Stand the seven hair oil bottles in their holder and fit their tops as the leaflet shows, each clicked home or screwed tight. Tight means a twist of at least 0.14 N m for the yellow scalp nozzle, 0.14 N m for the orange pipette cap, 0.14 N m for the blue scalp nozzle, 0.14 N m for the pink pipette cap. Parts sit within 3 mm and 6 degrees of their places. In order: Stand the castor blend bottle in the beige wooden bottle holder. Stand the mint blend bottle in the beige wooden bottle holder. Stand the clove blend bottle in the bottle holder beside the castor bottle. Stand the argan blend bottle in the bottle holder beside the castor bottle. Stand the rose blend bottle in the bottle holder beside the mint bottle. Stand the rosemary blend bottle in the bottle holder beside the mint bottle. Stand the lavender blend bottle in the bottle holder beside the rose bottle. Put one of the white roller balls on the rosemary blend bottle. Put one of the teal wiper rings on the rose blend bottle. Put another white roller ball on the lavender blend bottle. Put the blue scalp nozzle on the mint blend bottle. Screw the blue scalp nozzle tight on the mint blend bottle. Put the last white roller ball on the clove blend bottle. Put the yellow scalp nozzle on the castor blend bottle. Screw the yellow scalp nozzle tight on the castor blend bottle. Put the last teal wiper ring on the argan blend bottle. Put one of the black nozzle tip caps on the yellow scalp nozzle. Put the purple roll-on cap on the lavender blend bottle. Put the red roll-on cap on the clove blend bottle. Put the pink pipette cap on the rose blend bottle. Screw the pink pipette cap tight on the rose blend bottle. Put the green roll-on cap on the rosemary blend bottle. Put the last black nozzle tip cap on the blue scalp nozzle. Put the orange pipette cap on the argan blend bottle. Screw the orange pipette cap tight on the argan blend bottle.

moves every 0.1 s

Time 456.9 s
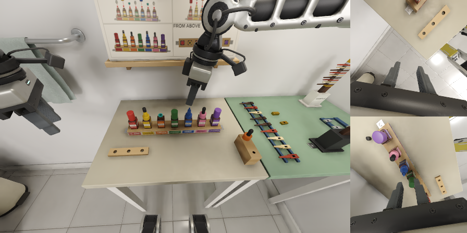C545 R514558326479598505476500403026e590499290 L423558297500600500555500417039e374523248 E500545

R544506515506505520500
R544512518506506521500
R544513519506506521500
R543513520507506520500
R542515520507506519500
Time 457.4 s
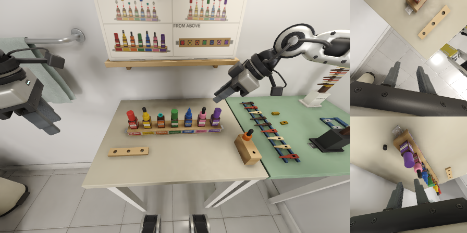C545 R538563336444581520466500406026e618518272 L423558297500600500555500417039e374523248 E500545

R536524519506506515500
R527534518504506509500e508518488
R511543515501505500500e498510505
R498548511498504494500e491504517
R493541507497502493500
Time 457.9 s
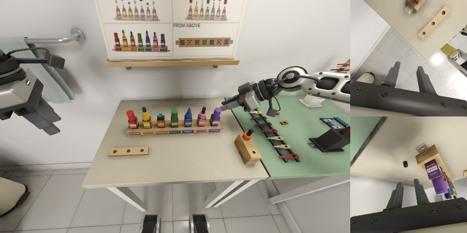C545 R549580344437572530457500410026e621527269 L423558297500600500555500417039e374523248 E500545

R494529504498502495500
R497515502499501497500
hold
R500500500
hold
R499501500
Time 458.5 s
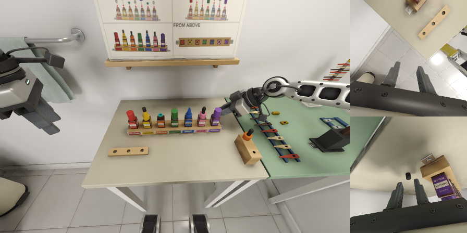C545 R547590346442576529456500410026e619528273 L423558297500600500555500417039e374523248 E500545

R497505500
R495510501
R494512502
R495511502
R498507501
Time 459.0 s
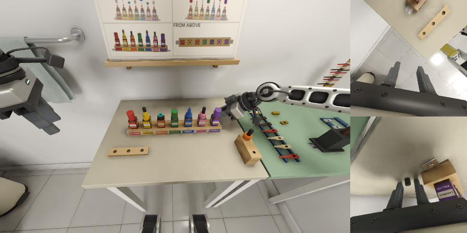C545 R545595346442576529456500410026e617530275 L423558297500600500555500417039e374523248 E500545

R500502501
hold
hold
R500500500500501500474
hold
hold
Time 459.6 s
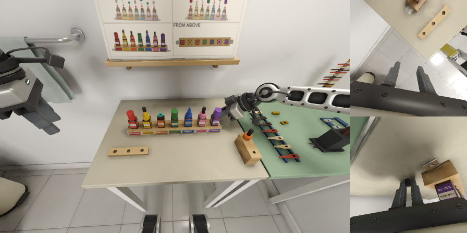C545 R545596346443576529455500411012e617530275 L423558297500600500555500417039e374523248 E500545

hold
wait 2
R503490496
R506478493500500502500
R504464490501499503500
R500453489502499504500
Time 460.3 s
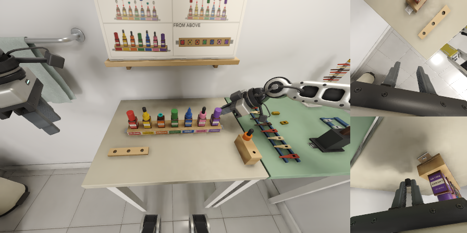C545 R546589344441575529455500411012e620528270 L423558297500600500555500417039e374523248 E500545

R497448488503500505500
R496449487502500505500e509488481
R491454482e505487487
R485463476499500499500e502488492
R476481469497500494500e498487500
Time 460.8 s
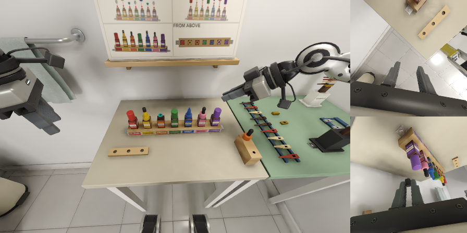C545 R542561334437571532455500411012e624521262 L423558297500600500555500417039e374523248 E500545

R469499465495500490500e492484511
R463508467494499489500e485481522
R460510475494499491500e478478530
R458508496498500497500e475485534
R459504517502500504500e474494533
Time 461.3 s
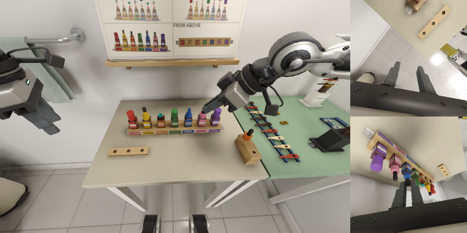C545 R522563321449582526455500411012e615512274 L423558297500600500555500417039e374523248 E500545

R467502524503500507500e480500525
R477501521503500507500
R489500512
hold
hold
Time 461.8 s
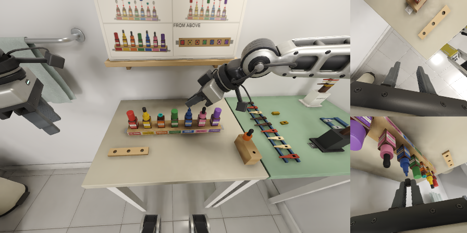C545 R512564329443577528456500410012e608512282 L423558297500600500555500416039e374523248 E500545

R500500500
R500501500
R500505500
R500509500
R500511500
R500511500
